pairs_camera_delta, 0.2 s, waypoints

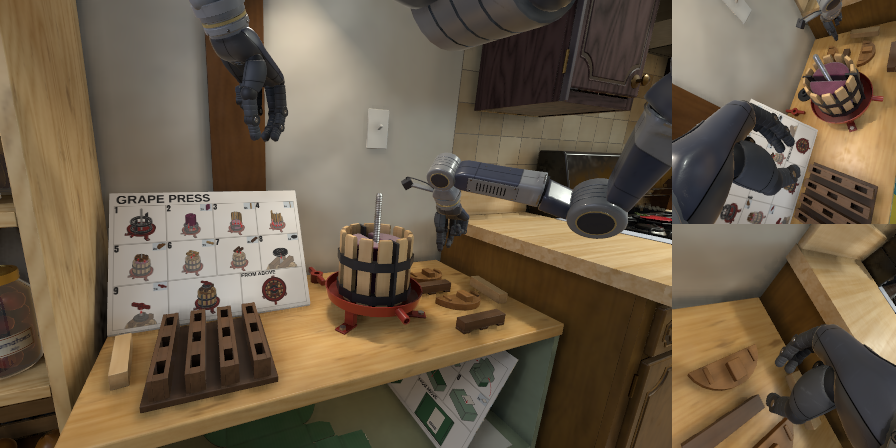R 300 57 900, -3 97 23, 57 -17 80, 33, tips 15 23 124, 23 71 125, 6 71 125, -10 40 66, -22 39 59. L -112 -143 494, -4 97 23, -39 20 -90, 22, tips 15 -28 125, 24 -65 125, 7 -65 126, -10 -40 66, -22 -39 60. Base. Camera 383, 4 -97 -23

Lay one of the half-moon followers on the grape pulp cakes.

R: position x=-7 y=+14 z=+15 rotation rx=-0.2 ry=+9.2 rz=+2.3 grip=+1 thumb thumb_x=+0 thumb_y=+0 thumb_z=+0 index index_x=+0 index_y=+0 index_z=+0 middle middle_x=+0 middle_y=+0 middle_z=+0 ring ring_x=+0 ring_y=+0 ring_z=+0 little little_x=+0 little_y=+0 little_z=+0 | L: position x=+0 y=+0 z=+0 rotation rx=+0.1 ry=+0.1 rz=-0.1 grip=+1 thumb thumb_x=+0 thumb_y=+0 thumb_z=+0 index index_x=+0 index_y=+0 index_z=+0 middle middle_x=+0 middle_y=+0 middle_z=+0 ring ring_x=+0 ring_y=+0 ring_z=+0 little little_x=+0 little_y=+0 little_z=+0 | base forward=+0 left=+0 turn_left=+0.0
